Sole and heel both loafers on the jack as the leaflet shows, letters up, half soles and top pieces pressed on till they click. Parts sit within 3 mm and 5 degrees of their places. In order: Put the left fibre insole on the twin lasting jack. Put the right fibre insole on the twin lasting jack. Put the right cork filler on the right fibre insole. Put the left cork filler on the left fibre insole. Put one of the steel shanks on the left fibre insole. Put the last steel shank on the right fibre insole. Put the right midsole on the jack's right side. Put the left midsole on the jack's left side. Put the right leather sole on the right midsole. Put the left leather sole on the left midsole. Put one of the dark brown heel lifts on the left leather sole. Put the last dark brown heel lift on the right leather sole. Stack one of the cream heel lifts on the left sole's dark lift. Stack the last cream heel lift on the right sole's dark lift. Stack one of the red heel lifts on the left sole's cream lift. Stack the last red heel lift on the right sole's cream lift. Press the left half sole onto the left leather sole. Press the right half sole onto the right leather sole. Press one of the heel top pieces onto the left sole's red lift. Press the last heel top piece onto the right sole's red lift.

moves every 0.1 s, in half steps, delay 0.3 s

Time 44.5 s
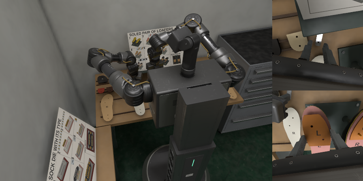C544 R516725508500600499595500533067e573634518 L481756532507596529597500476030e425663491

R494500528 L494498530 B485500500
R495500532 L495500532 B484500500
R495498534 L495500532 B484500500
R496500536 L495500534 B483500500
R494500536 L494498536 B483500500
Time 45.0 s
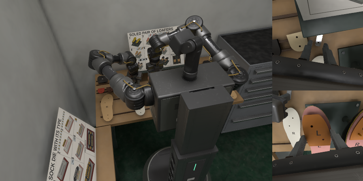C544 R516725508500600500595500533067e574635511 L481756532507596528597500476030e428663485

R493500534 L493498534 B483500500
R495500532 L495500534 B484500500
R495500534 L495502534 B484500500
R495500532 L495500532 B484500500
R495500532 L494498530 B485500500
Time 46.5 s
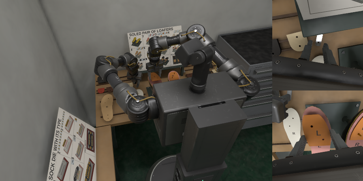C544 R516725509500600500595500533067e572637489 L481756532507596528597500476030e439664470

R502512500498502500500 L507522503
R502518500 L509532502
R502518500 L505534503
R500520500 L504532501
R500522502 L502528500
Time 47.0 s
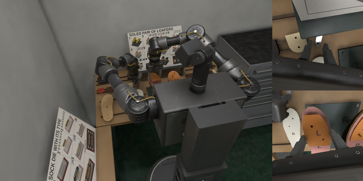C544 R516726509500600500595500532067e572638490 L482758532507596528597500476030e440665471

R500514502 L500516500
hold
hold
hold
L500500500500500500470
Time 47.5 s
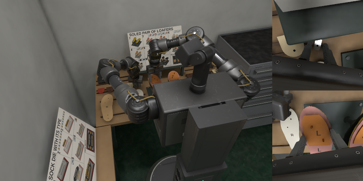C544 R516731509500600499595500532067e572641491 L483765532507596528597500476030e442670471

hold
hold
hold
hold
hold
hold
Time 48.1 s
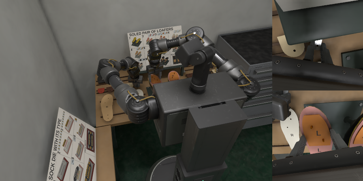C544 R516731509500600499595500532067e572641491 L482765532507596529597500476017e442670471

hold
R500500502500500500513
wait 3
R500500498
hold
R500490500
R500470500
R515456503502498502460 L502490500
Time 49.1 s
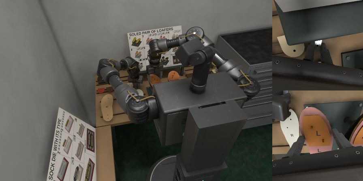C544 R516731509500600499595500532080e572641491 L482765532507596529597500476017e442670471

R541454509507492503460 L502472498
R573464517510488506460 L506456489
R599476523512484508460 L510448471500496500500
R614484526512482510460 L516448453500494500500
R617488528514482509460 L518450441500492500500
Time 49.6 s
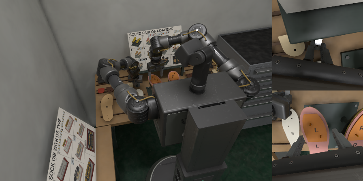C544 R519724510499600501594500534079e577636491 L482763532507596529597500476017e441669471

R617488528514482509465e635478509 L520456432500492500500
R614488526514482507500 L521458430500490500500
R614488524514480507500 L522458432498490500500
R616488526514480509500 L524456431498490500500e499462494
R614490526512482510500 L522458432498490500500e503458495
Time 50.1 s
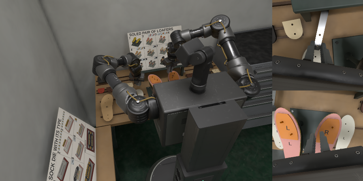C544 R546719516491599512588503548006e609629497 L486751521506595529598500481017e436661468

R617488528512482510500 L523458429498490500500e505458497
R615490528514480509500 L521458430498490500500e512458499
R611494531516480509500 L522458432500490500500e518452500
R599510542517478511500 L521458430500490500500e528432498
R578530559515476513500 L524458431498490500500e536428498
